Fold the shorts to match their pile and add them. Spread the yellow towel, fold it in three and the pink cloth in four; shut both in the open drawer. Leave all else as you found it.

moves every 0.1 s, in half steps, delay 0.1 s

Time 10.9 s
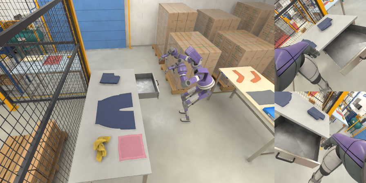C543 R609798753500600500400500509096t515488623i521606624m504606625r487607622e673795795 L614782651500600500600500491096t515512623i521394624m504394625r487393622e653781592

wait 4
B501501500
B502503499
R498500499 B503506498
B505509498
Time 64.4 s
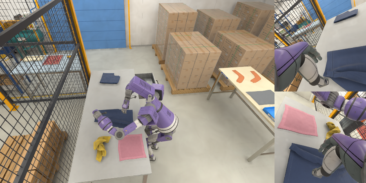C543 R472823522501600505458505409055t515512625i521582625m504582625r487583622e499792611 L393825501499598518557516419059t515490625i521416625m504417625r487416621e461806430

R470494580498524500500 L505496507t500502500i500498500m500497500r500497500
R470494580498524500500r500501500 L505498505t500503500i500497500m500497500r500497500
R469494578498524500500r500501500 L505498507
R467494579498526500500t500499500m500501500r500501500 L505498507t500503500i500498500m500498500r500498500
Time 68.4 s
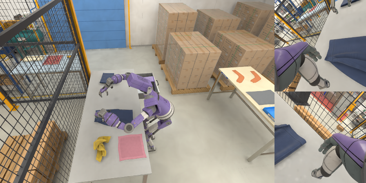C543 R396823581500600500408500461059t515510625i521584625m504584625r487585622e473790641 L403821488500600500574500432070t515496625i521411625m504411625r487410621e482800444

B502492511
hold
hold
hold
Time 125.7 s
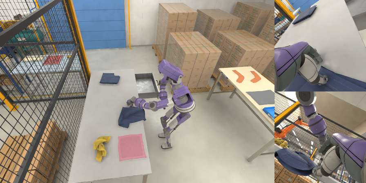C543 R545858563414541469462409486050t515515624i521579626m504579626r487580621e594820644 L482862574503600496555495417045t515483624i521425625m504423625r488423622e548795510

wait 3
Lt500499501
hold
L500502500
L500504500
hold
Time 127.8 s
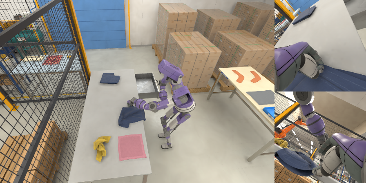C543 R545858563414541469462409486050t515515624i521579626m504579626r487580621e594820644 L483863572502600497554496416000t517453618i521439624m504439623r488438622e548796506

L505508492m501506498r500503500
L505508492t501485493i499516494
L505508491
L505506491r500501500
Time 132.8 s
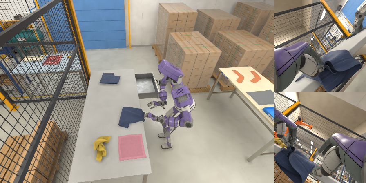C543 R545859563414541469462409486050t515515625i521579626m504579626r487580621e594820644 L530860525434570528564572473000t518452620i521440625m504444624r488446622e643824479

hold
hold
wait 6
L500502498502498504500
L502506496503498506500
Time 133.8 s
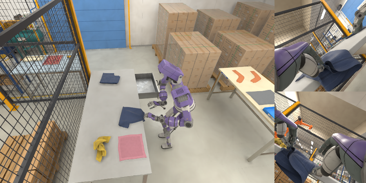C543 R545859563414541469462409486050t515515624i521579626m504579626r487580621e594820644 L530860525434570528564572473000t518452620i521440625m504444624r488446622e643824479

L506508497505496511500
L509510495506494515500
L509512495506492515500
L509514495504492515500e513508562
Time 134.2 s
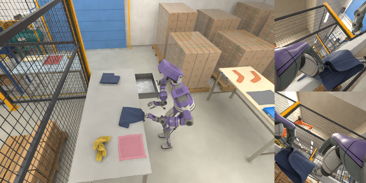C543 R545859563414541469462409486050t515515625i521579626m504579626r487580621e594820644 L530861524428563528559577477000t518452620i521440625m504444624r488446622e646825487

L509514495504494515500e506508557
L509512495504494515500
L507510495505494513500
L504506496503496508500
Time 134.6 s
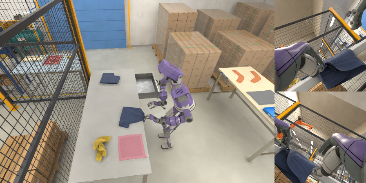C543 R545859563414541469462409486050t515515625i521579626m504579626r487580621e594820644 L532863523420554526551584483000t518452620i521440625m504444624r488446622e648827499

L502504498502498504500
hold
L500500500
hold
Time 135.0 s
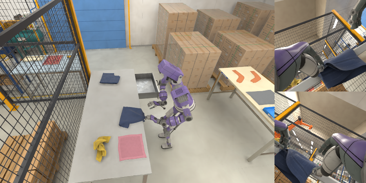C543 R545859563414541469462409486050t515515624i521579626m504579626r487580621e594820644 L533864523417550526548587485000t518452620i521440625m504444624r488446622e647827502

Rt500498500i500501500m500501500r500501500 Li499520492
R500502498500500502500 L504500500502498502500t500488495i499516495m500504499r500499500
R500504498t500498500i500502500m500502500r500502500 L508500499502496504500t498503501i500507498m500499500r500495500
R500506498498500504500t500498500i500502500 L510502499501496506500t497516503i500497499m500492501r500490500
R502508498498500504500t500498500i500502500m500502500r500502500 L510502501501498506500t497514503i500500499m500496501r500495500
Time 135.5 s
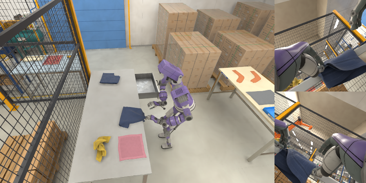C543 R545859563414539469463408486053t515513625i521581626m504581626r487581621e594820643 L534864522416548524546588487000t517455621i521441626m504443624r488443622e648827504

R502508496500500504500t500497500i500503500m500503500r500503500 L510502501502498504500t498518503i500493500m500491501r500492500
R500508498500500504500 L512500501502498504500t499507502i500496501m500497501r500497500e506498503
R500508498498500504500t500497500i500503500m500503500r500503500 L512502501501498506500t500508500i500492500m500492500r500492500e504498498
R500508498498500504500 L512502501501496506500t500501500i500498500m500498500r500498500e504498498
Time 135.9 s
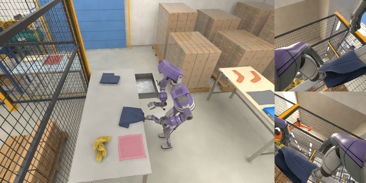C543 R545861562412536468466407488059t515510625i521584626m504584626r487584621e594822641 L536864523414544524543590488022t514472625i521436625m504435626r488435622e649827505

R500508496500500504500t500497500i500503500m500503500r501503500 L514502502501496506500t500506500i500494500m500494500r500493500e504498500
R498508498500500504500t500497500 L516502502502498504500t500502500i500498500m500499500r500498500e506496501
R498508498500500504500t500496500i500504500m500504500r500504500 L516502502502498504500t501507500i500493500m500493500r500493500e506496499
R498510498498500504500 L516502502501498506500t501501500i500498500m500499500r500499500e504498498
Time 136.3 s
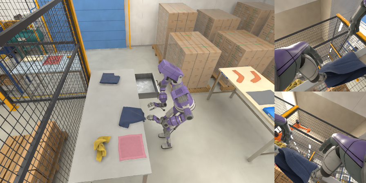C543 R545862562411533468469406488065t515507625i521587626m504587626r488587621e594823639 L539865523411541522540591490031t514476625i521430625m504430625r488429622e650826505

R500510496498500504500t500496500i500504500m500504500r500504500 L518504502501498506500t500506500i500494500m500494500r500494500e504498498
R500510498500500504500 L516502502501498506500t500502500i500498500m500498500r500498500e504498496
R498510498500500504500t500496500i500504500m500504500r500504500 L516502502501498506500t500507500i500493500m500493500r500493500e504498496
R498510498498500504500t500497500 L514502502502498504500t500502500i500499500m500499500r500499500e502500496
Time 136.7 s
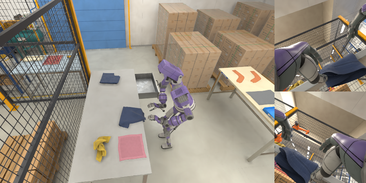C543 R545864561410530467472405489073t515503625i521591626m504591626r488592621e594825636 L543865523409536521535593492041t515481625i521425625m504425625r488424622e651826505

R498510498t500496500i500504500m500504500r500504500 L514504502502498504500t500506500i500494500m500494500r500494500e500500496
R498510498500500504500t500497500m500503500r500503500 L512504501501498506500t500502500i500499500m500499500r500499500e498500496
R496510496500500504500t500497500i500503500m500503500r500503500 L508504501501498506500t500507500i500493500m500493500r500493500e494502495
R496510496498500504500t500497500i500503500m500503500r500503500 L506504501501498506500t500502500i500498500m500499500r500499500e493504493
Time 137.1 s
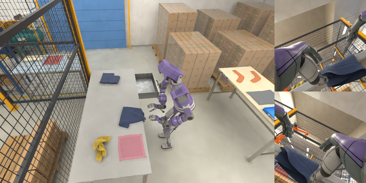C543 R544866561409527467475404491082t515498625i521595626m504595626r487596622e594826633 L545866524407532520532595493051t515486625i521420625m504420626r488420622e651825504

R496510498498500504500t500497500i500503500m500503500r500503500 L502504500501500506500t500506500i500494500m500494500r500494499e491504493
R496510498t500497500i500503500m500503500r500503500 L500506500501500506500t500502500i500498500m500498500r500498499e489506495
R494510497500500504500m500503500r500503500 L500506502502498504500t500507500i500493500m500493500r500493500e489506495
R494510497t500497500i500503500m500504500r500503500 L500506502502498504500t500502500i500498500m500498500r500498500e487504492
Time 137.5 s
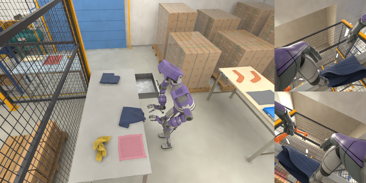C543 R543869560409524467477403492090t515494625i521600626m504599626r487600622e594827630 L546867524406528519527596495061t515491625i521415625m504415626r488415621e649827503

R494508497500500504500 L498506500501498506500t500507500i500494500m500493500r500493500e483506494
R492510497498502504500t500497499i500502499m500503499r500503500 L496508500501498506500t500503500i500497500m500497500r500497500e482508496
R491510495 L494508501501498506500t500508500i500492500m500492500r500492500
R490510497500500502500t501497499i500503499m500503500r500503500 L494508501501500506500t500503500i500497500m500497500r500497500
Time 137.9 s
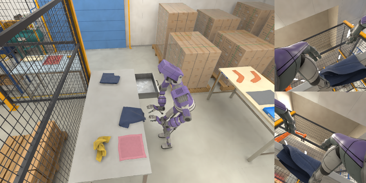C543 R542871559408521467480402493096t514491624i521602625m504603625r487603622e593829626 L545868524405524518523597496073t515497625i521409625m504409626r488408622e646828502

R488510497500500504500 L492510501500500504500t500507500i500493500m501493500r500493500
R488510497t501500500i499500500m500500501r501500500 L490512501500498504500t500504500i500497500m501496500r500497500
R488508497498500502500t500499500i500501500m500501500r500501500 L488510501502498504500t500508499i499493500m500492500r500492500
R488508497i499500500m501500500 L486510500502500504500t500503499i499497500m500496499r500496500
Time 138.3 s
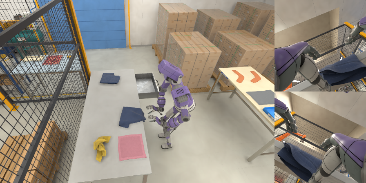C543 R539873558408519467482402494096t515490623i521604625m504605626r488605622e593830622 L543870524403520517519598497088t515505625i521402625m504402626r488402622e641830503

R490506499500500502500t500498500i500501500m500502500r500502500 L484508500500500504500t501506499i500494499m500493500r500493500
R492504497m500501500 L486508500i500496499m500495500r500495500
R494502497 Lt500504499
R498502500 L498502500
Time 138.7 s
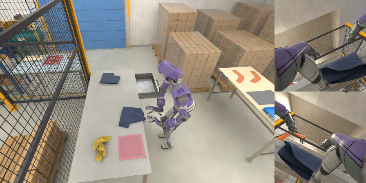C543 R537874558407517466484402494096t515487623i521606624m504606626r488607622e592831619 L540872524403518517517598497096t515511623i521395624m504394626r487393622e635832504

Lt500501500
hold
R500500500
R494500499 L494500501
R486500496 L488500501
R484500496 L484500500
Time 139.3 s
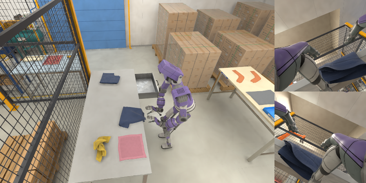C543 R537874558407517466484402494096t515487623i521605624m504606626r488607622e592831618 L540872524403518517517598497096t515512623i521394624m504394626r487393622e635832504

R484500496 L484500500
R487500494 L484500500
R485500494 L484500500
R484500496 L484500502
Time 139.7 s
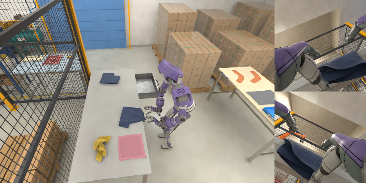C543 R534874557407517467484402494096t515487623i521605624m504606626r488607622e590831617 L536872524403518517517598497096t515512623i521394624m504394626r487393622e632832504

R484498496 L486500502
R484498496 L486500500
R484500496 L484500500
R486502496 L484500500
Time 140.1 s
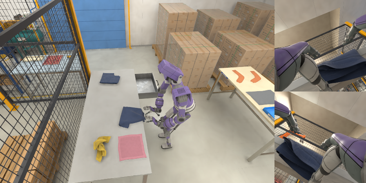C543 R530874556407517466484402494096t515487623i521605624m504606626r488607622e588830616 L533872524403518517517598497096t515512623i521394624m504394626r487393622e629833504

R486500496 L484500500
R484498496 L484500500
R483500494 L484500502
R485500494 L486500502
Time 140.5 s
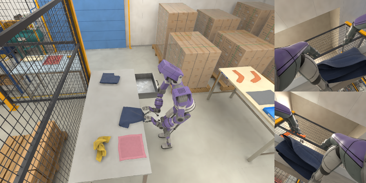C543 R527874555407517466484402494096t515487623i521605624m504606626r488607622e587830614 L529871524403517517517598497096t515512623i521394624m504394626r487393622e626833504

R484500496 L486500500
R486500496 L484500500
R486500496 L484500500
R484500496 L484500502
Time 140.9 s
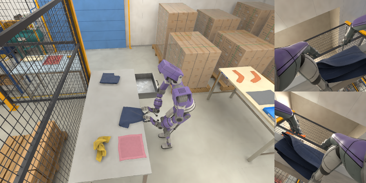C543 R523874554407517467484402494096t515487623i521605624m504606626r488607622e586830612 L526872525403518517517598497096t515512623i521394624m504394626r487393622e623834505

R484500496 L484500502
R485500494 L484500500
R484500496 L486500500
R486498496 L484500500
